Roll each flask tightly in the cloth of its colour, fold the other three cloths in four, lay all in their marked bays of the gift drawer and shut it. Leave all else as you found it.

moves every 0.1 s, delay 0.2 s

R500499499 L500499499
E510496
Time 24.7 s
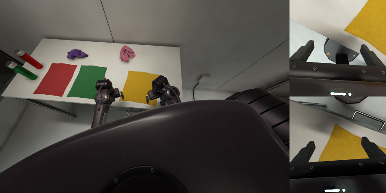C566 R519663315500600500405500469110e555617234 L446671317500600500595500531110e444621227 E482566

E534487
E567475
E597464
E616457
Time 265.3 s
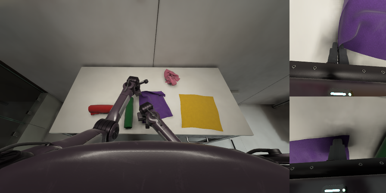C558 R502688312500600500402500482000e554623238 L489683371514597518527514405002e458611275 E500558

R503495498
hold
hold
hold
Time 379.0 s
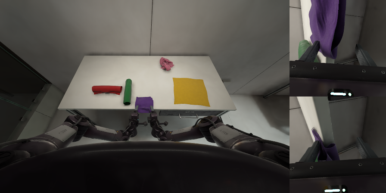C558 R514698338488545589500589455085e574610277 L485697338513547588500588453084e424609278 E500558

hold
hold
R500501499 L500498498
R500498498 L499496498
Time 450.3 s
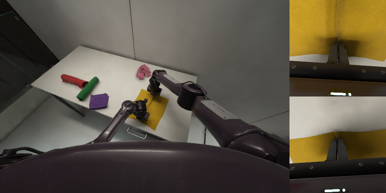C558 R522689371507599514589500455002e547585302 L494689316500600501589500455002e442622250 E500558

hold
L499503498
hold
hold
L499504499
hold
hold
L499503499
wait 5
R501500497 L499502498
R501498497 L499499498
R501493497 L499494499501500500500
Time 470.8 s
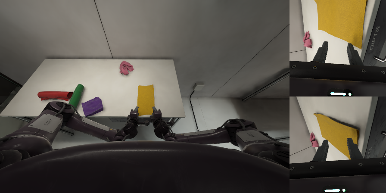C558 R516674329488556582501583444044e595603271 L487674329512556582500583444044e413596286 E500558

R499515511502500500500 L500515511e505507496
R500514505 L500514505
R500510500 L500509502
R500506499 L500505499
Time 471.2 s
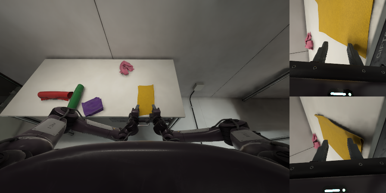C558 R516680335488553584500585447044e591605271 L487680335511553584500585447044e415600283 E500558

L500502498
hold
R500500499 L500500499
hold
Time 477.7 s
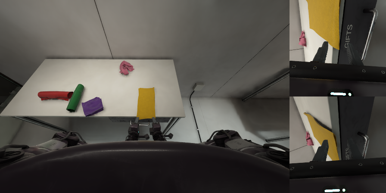C558 R516689314488553584500585447044e587612263 L487689314512552584500585447044e416614262 E500558

R500502513 L500501513
R500500512 L500500512
R500500509 L500500509
R500500505 L500500505
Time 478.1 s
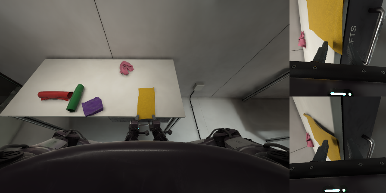C558 R516690320488553584500585447044e587611264 L487690320512552584501585447044e416613264 E500558

R500499502501500500500
hold
L500499499
hold
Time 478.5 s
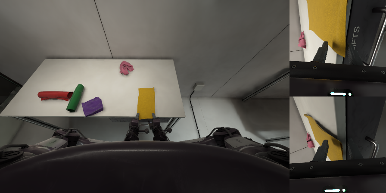C558 R516690322488552584500585447044e587611264 L487690322512553584500585447044e416613264 E500558

R499499498500500500460 L499499499500500501460
R499499497500500500460 L499499498500501501460
R500498495500500500460 L500498496500501500460
R500497494 L500497495
R500497494e500498503 L500497494500500500460
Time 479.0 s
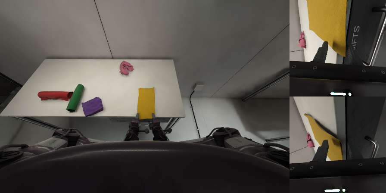C558 R516690321488552584500585447044e587611264 L487690321512553584499585447044e415612264 E500558

R500498496500500500470 L500498496
hold
hold
hold
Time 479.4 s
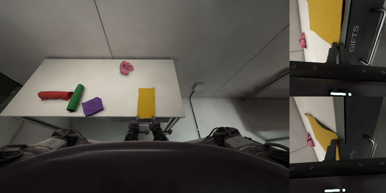C558 R516689320487552584500585447003e587611265 L487689320513552584500585447003e415612264 E500558

L499503497499500501500
hold
hold
R500499500499500500500 L500502497
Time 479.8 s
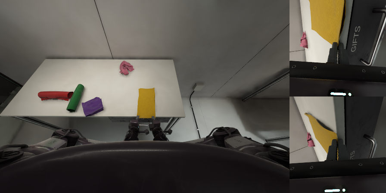C558 R516689320487552584500585447003e587611265 L487688321512551585500586448003e415613264 E500558

R500496499 L500500496497500500500
R500492499498500499500 L500497495496500500500
R500488499498500499500 L499492495496500501500
R500484499497500500500 L500487497496500501500e491493507
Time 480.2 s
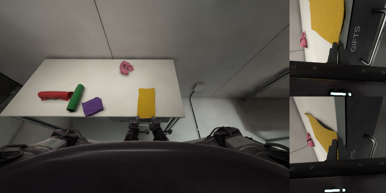C558 R516687319488554583500584445003e588610265 L487687319512554584500584446002e414612264 E500558

R501482498496500500500 L500483498496500500500e490491508
R500480499496500500500 L500481499495500500500
R500479500496500500500 L500480500495500500500
R500480500495500500500 L499480501496500500500
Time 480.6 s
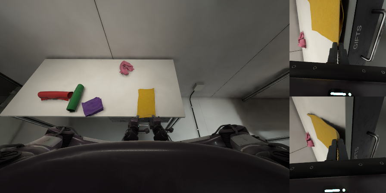C558 R516680319488559580501581441003e593606267 L487681319512559579499580440002e409609266 E500558

R500480501495500500500 L499480501496500500500
R501480502496500500500 L500480502495499500500
R500480502495500500500 L500480502495499500500
R500481503494500500500 L500480502494500500500
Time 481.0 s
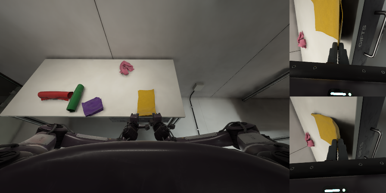C558 R516671320488564576501576435003e599602268 L487672320512565575500576435002e405605268 E500558

R500481503494500500500 L500481503493500500500
R500481503493500500500 L500481504493500500500
R499482504493500500500 L500482504494500499500
R499485503494500500500 L500485503495500499500
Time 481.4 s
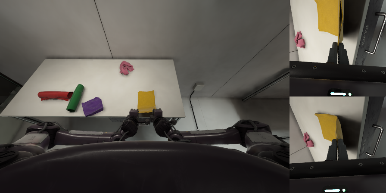C558 R516663322488571569501570428003e604597267 L487663321512572568500569427002e400601267 E500558

R500488502496500500500 L499488502495500500500
R501492501497500500500 L500491501
R501495500 L499495500498500500500
hold
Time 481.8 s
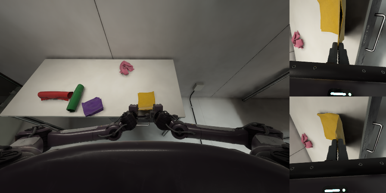C558 R516657324488576564501564423003e607597263 L487658323512576563500564423002e397601263 E500558

hold
R500500499
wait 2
R500500500499500500500 L500500500
R500500502 L500500502
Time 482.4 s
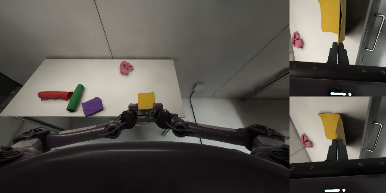C558 R516657324488576564501564423003e607597262 L487658323512577563500563422002e397602261 E500558

R500500506498500500500 L501500505498500500500
R500500509497500500500 L501500509497500500500
R500501512497500500500 L500500512497500500500
R500502515496500500500 L500500515497499500500
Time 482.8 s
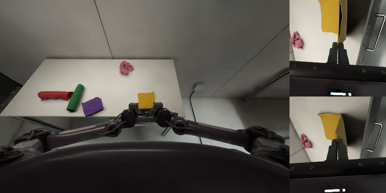C558 R516657326488578562501562422003e606601258 L487658326512578561500562421002e398605258 E500558

R500502516495500500500 L500501516496499500500
R500502517495500500500 L500501517496499500500
R500503517495499500500 L500501517496499500500
R501504516495499500500 L500502516495499500500
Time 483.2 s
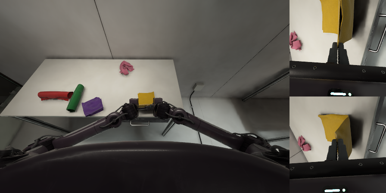C558 R516658334487582556501557418003e598608254 L487658333511581557501557418002e406612253 E500558

R501505516495500500500 L500504515495499500500
R500506516496500500500 L500505515495499500500
R500508515496499499500 L499507515496499500500
R500509514495499499500 L500510513496499500500
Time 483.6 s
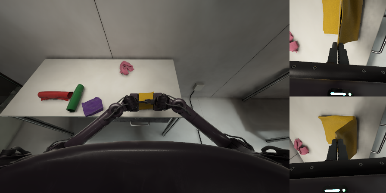C558 R517660341487586550501550414003e588614254 L487660341511585551502551414002e418618251 E500558

R500510513495499500500 L500511512496499500500
R500512513496499500500 L500511512496499499500
R501512513496499500500 L500511512496499499500
R501511512496499499500 L500512511496499500500
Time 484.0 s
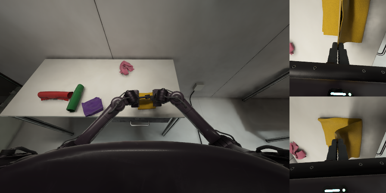C558 R517665348486589543503544410003e580616258 L487665347510589545503545411002e426619253 E500558

R500511513496499499500 L500512511496499500500
R500512513496500500500 L500512512495499500500
R500511513496500500500 L500512512495499500500
R500511513496499500500 L500511512496499500500
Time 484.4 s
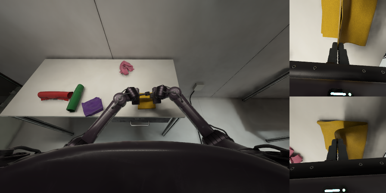C558 R517671354486592537505538408003e575615264 L488671352510591539505539408002e432620258 E500558

R500511512496499500500 L499511512496499500500
R500511512496499499500 L500511511496499500500
R501511513496499499500 L500511511496499500500
R500511513496499500500 L499511511496499500500
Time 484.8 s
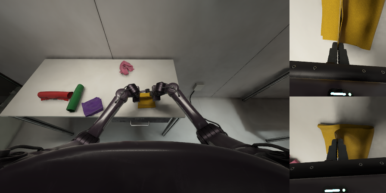C558 R517676360486594531506532405003e570613271 L488676358510594533506532406002e438618264 E500558

R500511513496499500500 L500511511496499499500
R500510513496499499500 L499511512496499499500
R501509513497499499500 L500510513497499500500
R500509513497500500500 L499509512497499500500
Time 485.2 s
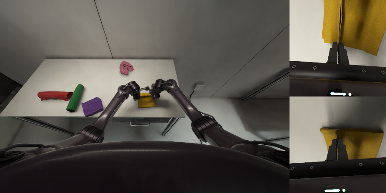C558 R517682366486596524508526404003e564609280 L488682364510596527508526404002e443615271 E500558

R500507511498500500500 L499506510
R501504508499500499500 L499504509498500500500
R501502505499500499500 L500502506
R501502502 L500501502
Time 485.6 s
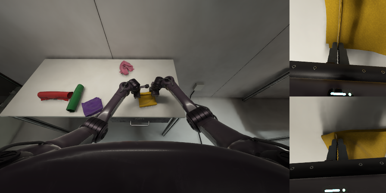C558 R517686372486597520508522403003e559604286 L488686369510597523508522403002e446610278 E500558

hold
R500499499 L499499499
hold
hold
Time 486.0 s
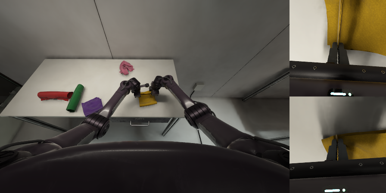C558 R517687374486597519508521403003e558602288 L488687371510597522508521403002e447610280 E500558

R500499499 L499499499499499500500
R500499500500499500500 L499499500499498500500
R499499502500497500500 L498499500500497500500
R498499503500496500500 L498499499500496500500
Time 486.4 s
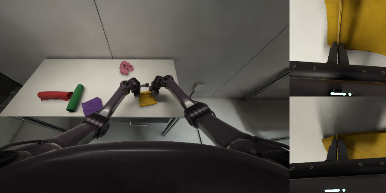C558 R517687374486597519509521403003e557602289 L488687371510597522509521403002e447609280 E500558

R498499503500496500500 L499499499500496500500
R498499503500496500500 L499499500500496501500
R498499503500495500500 L499499500500495501500
R498498503500496499500 L499499500500496500500
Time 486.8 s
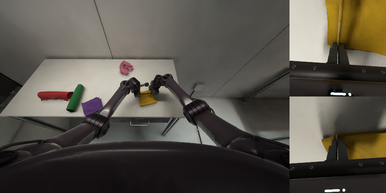C558 R516687376485597518514521403003e555598292 L487687372509597522515521403002e448609280 E500558

R499498501500497499500 L499499499500497500500
R499499499 L499499499500498500500
R500499498500499500500
R500498498
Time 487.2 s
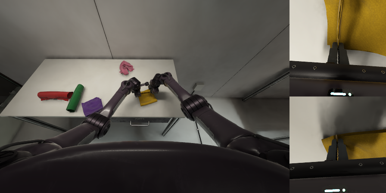C558 R515687378484597517520520404003e552595295 L487687372507597522520521404002e448609280 E500558

hold
L500499499
hold
hold
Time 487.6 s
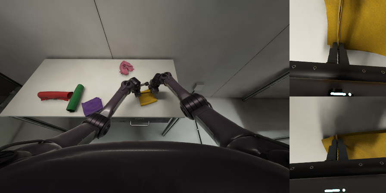C558 R515687378484597517520520404003e552594295 L487687372507597522520521404002e448609280 E500558

R500498496
R501497495
hold
hold
hold
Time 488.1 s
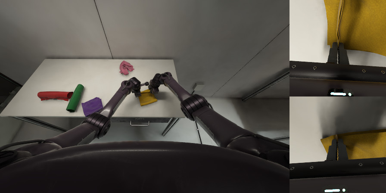C558 R515687377484597517520520404003e553595294 L487687372507597523520521404002e448609280 E500558

R500498498500500500523 L500499499500499500523
R500499499
R499499500501500500500 L500499500500500499500
R499498501 L500499501
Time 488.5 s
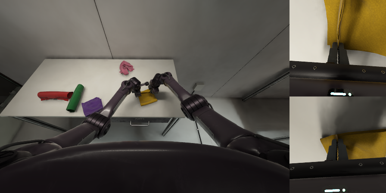C558 R515687378484597517520520404003e552595295 L487687372507597523521521404002e448609280 E500558

R499498502501500501500 L500499503501500500500
R498497504502500501500 L500499505502500500500
R499498505502500500500 L499499505502500500500
R499497506502500500500 L499498506502500501500
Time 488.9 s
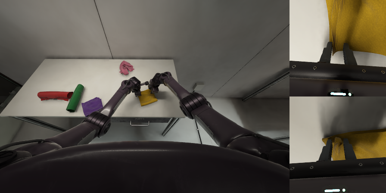C558 R514687380483597519520522405026e551593296 L487687374508597524521522405025e448608281 E500558

R498497505503500501500e490491505 L498498507502500501500
R498498504e492493503 L498499507502500500500
R500498504502500500500 L498499506502500500500
R499497503502500500500 L498498505502499501500
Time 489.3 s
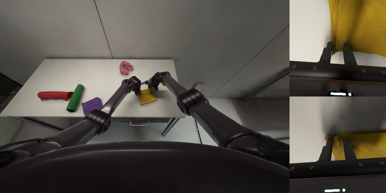C558 R514687384482596522520525405026e546589298 L487687378507596526520525405025e449606284 E500558

R500497501502500500500 L497498504
R500497500 L498499502502500500500
L498499501
R501498496
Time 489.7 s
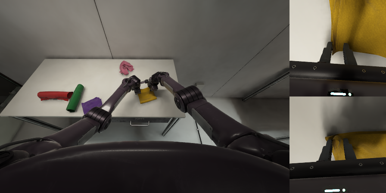C558 R513686387482595524520527406026e544586299 L486686380506596529521527406025e449605285 E500558

R501497496501500500500
hold
hold
hold
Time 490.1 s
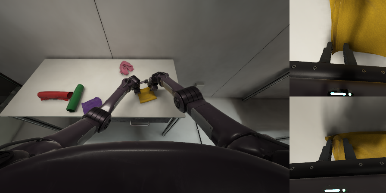C558 R513687387482595524520528406026e544587299 L486686381506595529521527406025e449605285 E500558

hold
hold
L500498498
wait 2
R502494497e505510494 L499496499
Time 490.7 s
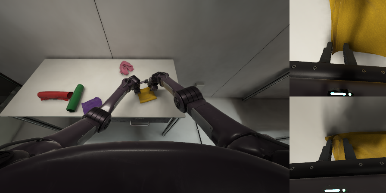C558 R513687387482595524520528406026e544587299 L486686380506595529521527406025e449605285 E500558

R501490496501501500500e511519489 L499492499501501500500
R502485494502502501500 L499486499502502501500
R503479494502502501500 L498481500502503501500
R507473494503503501500 L495475499503504501500
